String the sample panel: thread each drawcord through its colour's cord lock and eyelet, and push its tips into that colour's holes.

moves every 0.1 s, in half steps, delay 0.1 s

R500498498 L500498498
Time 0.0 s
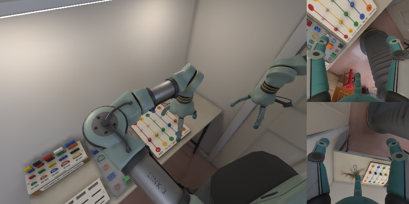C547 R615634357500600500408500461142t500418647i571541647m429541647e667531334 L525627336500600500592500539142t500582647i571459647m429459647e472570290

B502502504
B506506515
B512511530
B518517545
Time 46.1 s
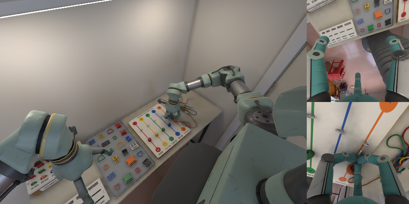C547 R526689391501600500581500558003t500488632i504504633m491505632e592605391 L447617281500600500561500579142t500582647i571459647m429459647e424562215

R490496513
R491496511502500501500
R493496510
R493496506
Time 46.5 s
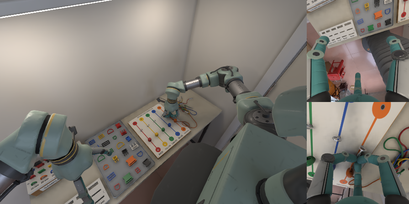C547 R524689393500600500584500555003t500488632i504504633m491505632e591606391 L447617281500600500561500579142t500582647i571459647m429459647e424562215

R495496506e488492503
R493498506e483494503
R495498506e486498502
R496496505
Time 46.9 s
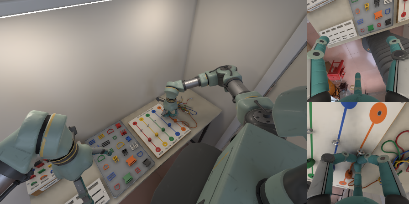C547 R523689395500600500583500555003t500488632i504504633m491505632e589605391 L447617281500600500561500579142t500582647i571459647m429459647e424562215

R498496504
hold
hold
hold
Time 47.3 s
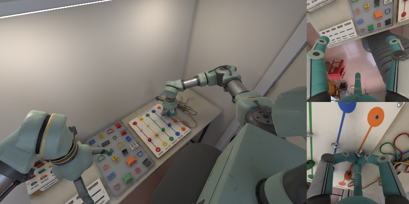C547 R522689396500600500583500555003t500488632i504504633m491505632e589605391 L447617281500600500561500579142t500582647i571459647m429459647e424562215

hold
Rt500502499i499498498m502499499
Rt500499500i505501499m498501500
Rt500497500i509503500m496502500
Ri508503500
Ri507503501m497502501
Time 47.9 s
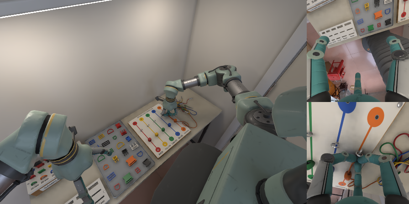C547 R522689396500600500583500555007t500487632i507506632m490506632e588605391 L447617281500600500561500579142t500582647i571459647m429459647e424562215

R502496496500498500500i506502501
R511496494500490500500i505501501
R522496490500484500500i504500501
R526498490500482500500
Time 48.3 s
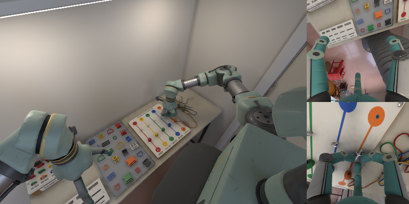C547 R523689396500600500582500557015t500485632i514509632m487508633e589605391 L447617281500600500561500579142t500582647i571459647m429459647e424562215

R524500491500486500500i499499500
R513506495i498499500
R504508500
R496508505
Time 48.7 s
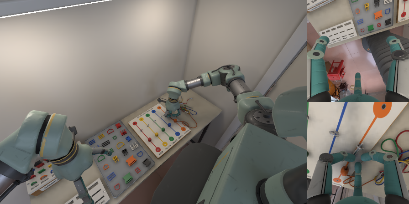C547 R527689395500600500577500564015t500485632i515508633m487508633e593604391 L447617281500600500561500579142t500582647i571459647m429459647e424562215

R491502511i499500500
R487498514
R486498516
R486496516
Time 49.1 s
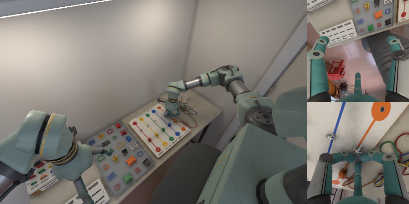C547 R526691396500600500577500564014t500485632i514508633m487508633e591605391 L447617281500600500561500579142t500582647i571459647m429459647e424562215

R487492514t500499502
R494480508
R496466505502498501500
R489464504500492500500
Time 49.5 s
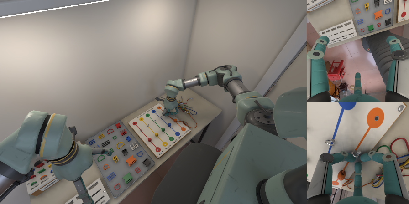C547 R524689399500600500577500564014t500485632i513508633m487508633e589604391 L447617281500600500561500579142t500582647i571459647m429459647e424562215

R480470506500486500500
R480482504500488500500t500500499
hold
hold
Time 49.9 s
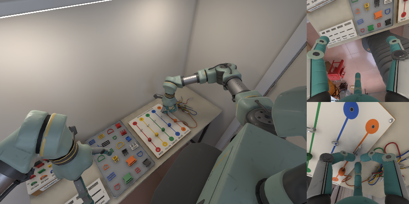C547 R521684400500600500573500569015t500484633i513508633m487508633e587602392 L447617281500600500561500579142t500582647i571459647m429459647e424562215

hold
hold
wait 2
R490498508501494498500t500499500i501501500m498500500
R482502516501488498500
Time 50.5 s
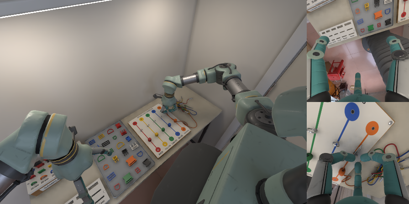C547 R520684400500600500572500569015t500485633i513508633m487508633e587602392 L447617281500600500561500579142t500582647i571459647m429459647e424562215

R482508516
R491514509500494500500
R497518501
R501520498
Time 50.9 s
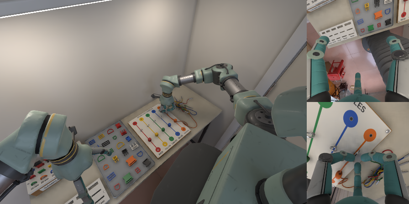C547 R518686403501600500568499573017t500484633i514508633m486508633e583603392 L447617281500600500561500579142t500582647i571459647m429459647e424562215

R502520496
R501518498
hold
hold
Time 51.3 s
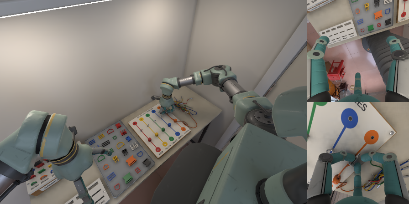C547 R518690403500600500568500573017t500484633i514508633m485508633e582605392 L447617281500600500561500579142t500582647i571459647m429459647e424562215

hold
Rt500504500i497498500m503499500
Rt500505500i495497500m505498500
R501498498t500505500
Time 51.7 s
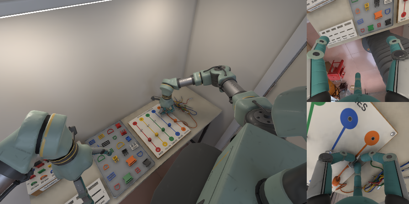C547 R518691403500600500568500573016t500484633i514508633m486508633e582605391 L447617281500600500561500579142t500582647i571459647m429459647e424562215

Rt500499500i495497500m505497500
Rt500499500i495497500m505497500
Ri495496499m505497499
Ri495496499m505497499
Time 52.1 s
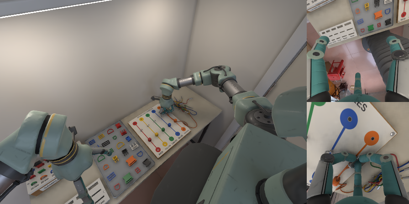C547 R518691403500600500568500573007t500486633i509506633m491505633e582605392 L447617281500600500561500579142t500582647i571459647m429459647e424562215

Rt500503498i498498498m502499498
Rt500505497i496497496m504497496
Rt500507495i493496493m507496493
Rt500506496m507496494
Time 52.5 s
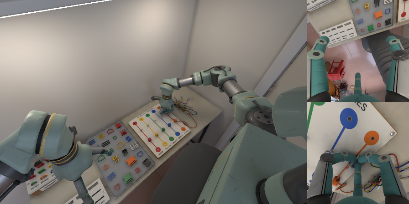C547 R518691403500600500568500573004t500486633i507505633m493504633e582606391 L447617281500600500561500579142t500582647i571459647m429459647e424562215

Rt500506497
R499496497
R489492506500490500500i493495495
R476488515500478500500
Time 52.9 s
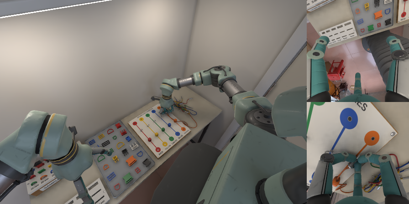C547 R518691403500600500568500573003t500487632i507505632m493504632e582606391 L447617281500600500561500579142t500582647i571459647m429459647e424562215

R460488530500472500500
R453492540500474500500
R449492545502478501500
R451494546502480501500
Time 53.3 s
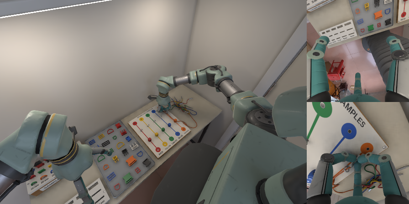C547 R512690408500600500557500582003t500487633i506504632m493503632e575605392 L447617281500600500561500579142t500582647i571459647m429459647e424562215

R466500531502486501500
R485508515
R497508501
hold
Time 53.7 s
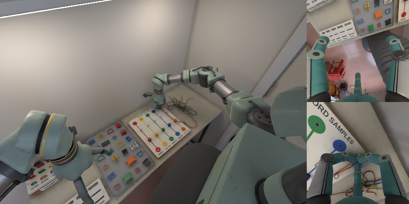C547 R505690415500600500549500587003t500487633i506504632m493503632e567606391 L447617281500600500561500579142t500582647i571459647m429459647e424562215

R502500496500498500500
Rt500505497i495496496m506497496
Rt500504498i496497497m505497497
hold
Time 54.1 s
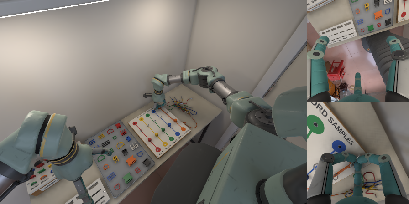C547 R505691415500600500548500588002t500487633i506504632m494504632e566606391 L447617281500600500561500579142t500582647i571459647m429459647e424562215

Rt500502499i498499499m502499499
Rt500499500i501500500m500500499
Rt500498500i502501500m498501500
Rt500497500i503501500m497501500
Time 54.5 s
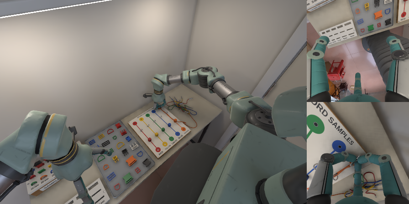C547 R505691415500600500548500588003t500487633i506505632m493504632e567606391 L447617281500600500561500579142t500582647i571459647m429459647e424562215

Rt500496500i503502500m496502500
Rt500496500i503502500
Rt500496500i502501500m497502500
R501496498t500497501
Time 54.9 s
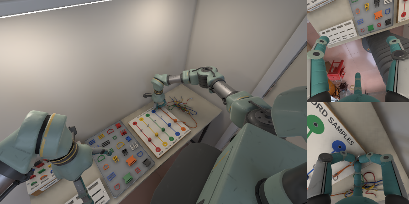C547 R505691415500600500548500588010t500483632i509506632m490506632e566606391 L447617281500600500561500579142t500582647i571459647m429459647e424562215

R503484497500502500500m498501501
R507466494500506500500t500498501m499500500
R522460486500524500500t500501500i503501500m498501500
R541468472500544500500t500503499m498501500
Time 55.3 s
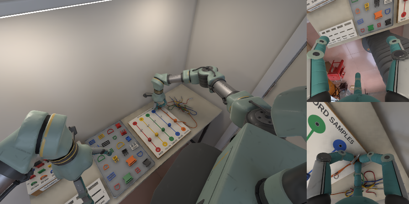C547 R505689414500600500549500587015t500480633i510507632m488507632e567605391 L447617281500600500561500579142t500582647i571459647m429459647e424562215

R553482465500556500500t500504500i503501501
R550490466500552500500
R534494478500536500500
R516496488500518500500
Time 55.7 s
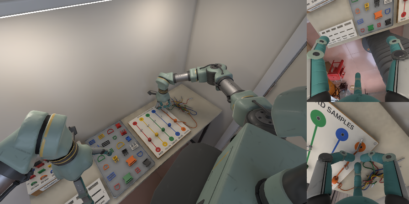C547 R513685409500600500572500569016t500484633i513508632m486508632e578603392 L447617281500600500561500579142t500582647i571459647m429459647e424562215

R504496495
hold
hold
hold
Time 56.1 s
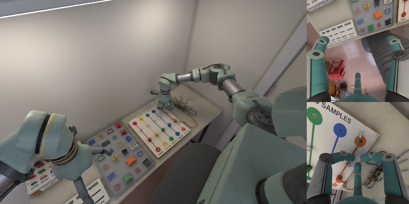C547 R515685408500600500577500563016t500484633i513508633m486508632e580603392 L447617281500600500561500579142t500582647i571459647m429459647e424562215

hold
R487512505500486500500
R474526510500474500500
R474534510500474500500
R485528504500484500500
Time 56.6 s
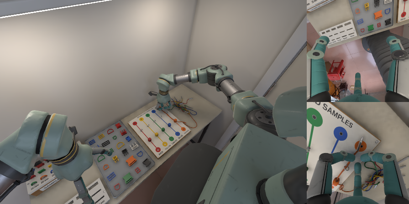C547 R512688409500600500571500570016t500484633i513508633m486508632e577604392 L447617281500600500561500579142t500582647i571459647m429459647e424562215

R496516500
hold
hold
Rt500499500i501500500
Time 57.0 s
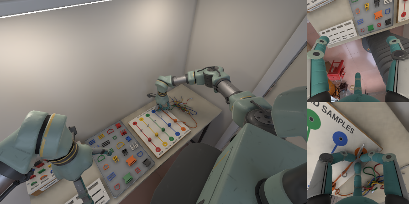C547 R511691410500600500568500574015t500485632i513508632m486508632e574606391 L447617281500600500561500579142t500582647i571459647m429459647e424562215

hold
Rt500504500i497498500m503498500
Rm504498501
hold
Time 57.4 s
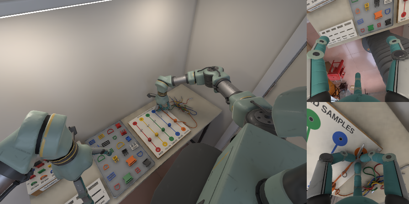C547 R511691410500600500568500574013t500486632i512507632m487507632e574606391 L447617281500600500561500579142t500582647i571459647m429459647e424562215

Rt500504500i496498500m504498500
Rt500504500i496498500m504498500
Rt500504500i496498500m504498500
Rt500502500i501500500m504498500
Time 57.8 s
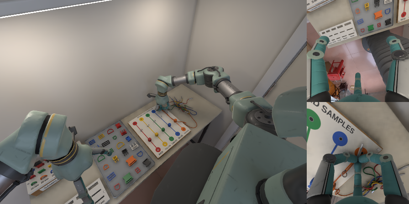C547 R511691410500600500568500574003t500491632i508506632m492505632e574606391 L447617281500600500561500579142t500582647i571459647m429459647e424562215

Rt500499500m504498500
Rm504497500
Rm505497500
hold
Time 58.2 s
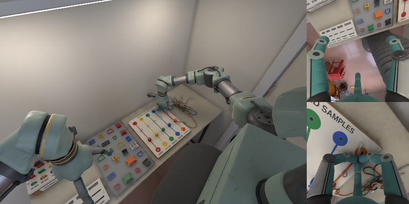C547 R511691410500600500568500573002t500490632i510506632m495503633e574606391 L447617281500600500561500579142t500582647i571459647m429459647e424562215

Rm505498500
Rt500502499i498499499m503499498
Rt500504498i495497497m505498496
hold
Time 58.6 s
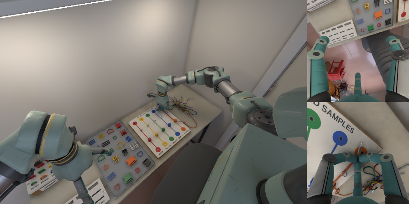C547 R511691410500600500568500573002t500489633i510505632m496502633e574606391 L447617281500600500561500579142t500582647i571459647m429459647e424562215

Rm505497496
Rt500504498
R501496498
R501494498
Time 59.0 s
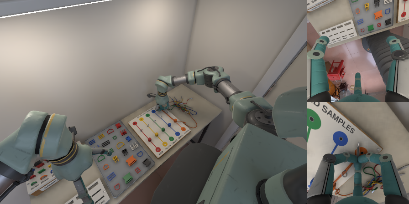C547 R511691410500600500568500574000t500490633i508505632m496503633e574606391 L447617281500600500561500579142t500582647i571459647m429459647e424562215

R501488498
R501482498
R501470498
R501460498
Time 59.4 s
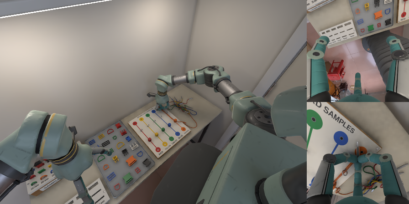C547 R511689410500600500568500574000t500490633i508504632m496503633e574606391 L447617281500600500561500579142t500582647i571459647m429459647e424562215

R501452498502500501500
R498452499501500503500
R492460503503500508500
R489470506503500512500
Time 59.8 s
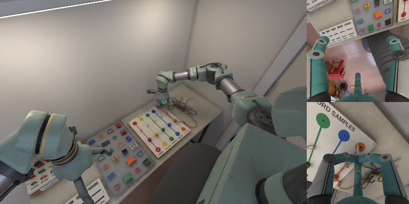C547 R510682410499600500568500573000t500490633i508504632m496503633e576602392 L447617281500600500561500579142t500582647i571459647m429459647e424562215

R492480503
R497490501501500507500
hold
hold
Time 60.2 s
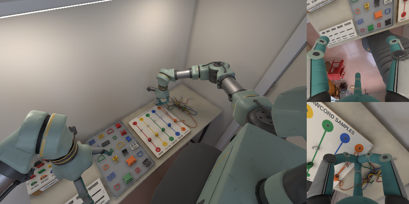C547 R509679411493600502568503574000t500490633i508504632m496503633e578601392 L447617281500600500561500579142t500582647i571459647m429459647e424562215

hold
hold
hold
hold
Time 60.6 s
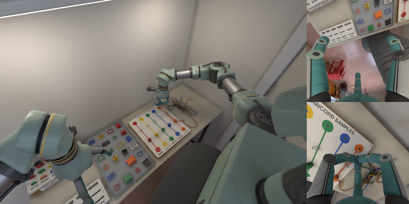C547 R509679411493600502568503574000t500490633i508504632m496503633e579601392 L447617281500600500561500579142t500582647i571459647m429459647e424562215

hold
R499496497501500512500
R499498497505500522500
R502498496508500530500
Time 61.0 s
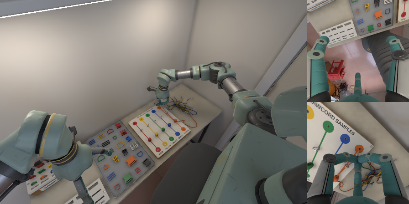C547 R508679411490599502568505574000t500490633i508504632m496503633e580601392 L447617281500600500561500579142t500582647i571459647m429459647e424562215

R502498495507500529500
R502496496504500521500
hold
hold
